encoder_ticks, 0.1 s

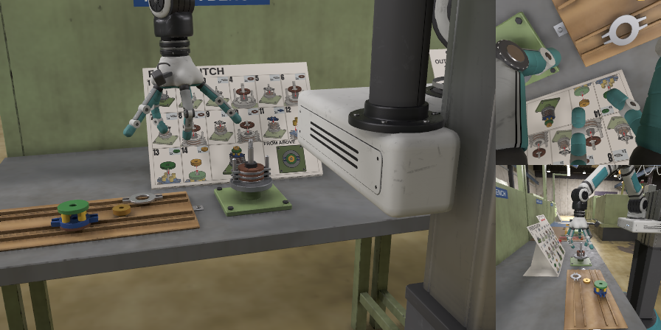R joints -38 38 93 0 49 26, 520 353 167, 0 -1 -100, 98 21 -1, 69, tips 0 -42 147, 113 -37 129, 25 35 147, -25 35 147, -112 -37 129. Torso joints 755. Base. Camera -495 430 406, 93 -20 -30, -22 -98 -1
1621,2480,3106,2044,2610,2341,69,0,-42,147,113,-37,129,25,35,147,-25,35,147,-112,-37,129,755,0,0,2048

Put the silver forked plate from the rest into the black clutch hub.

1583,2574,2991,2051,2629,2437,69,0,-42,147,113,-36,129,25,35,147,-25,35,147,-112,-36,130,755,0,0,2048
